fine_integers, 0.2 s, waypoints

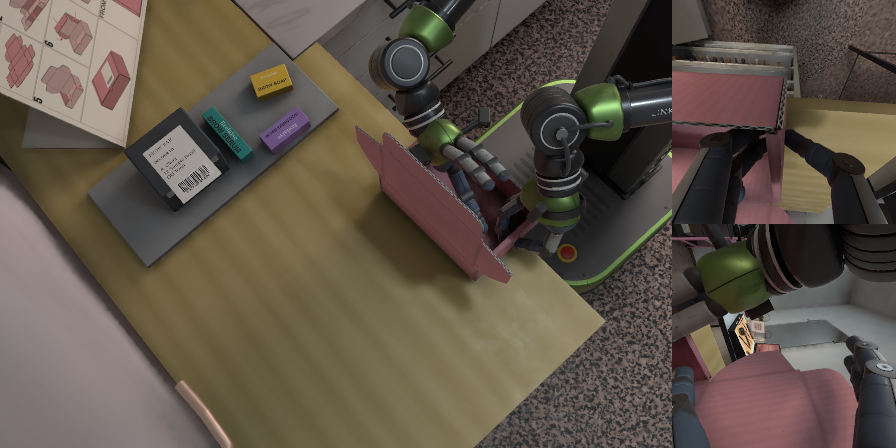R 462 54 1055, 15 98 15, -5 -14 99, 126, tips 0 -100 130, 12 74 146, -12 74 147. L 427 101 914, 36 -4 -93, 3 100 -3, 3, tips 0 6 141, 12 -14 145, -12 -13 149. Base. Camera 773 222 1996, -13 -29 -95, -76 65 -9
46191,5417,105518,1249,19643,22682,12610,0,-9990,12970,1152,7437,14645,-1151,7408,14661,42662,10143,91393,389,27771,-508,286,0,637,14085,1151,-1433,14498,-1152,-1286,14909,0,0,0

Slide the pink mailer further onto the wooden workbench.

45377,840,105861,2196,22119,20135,12610,0,-7924,14330,1151,7343,14659,-1151,7385,14662,42584,10169,91281,239,27777,-381,0,0,-1613,12592,1151,361,13713,-1152,892,14007,23,-15,-3
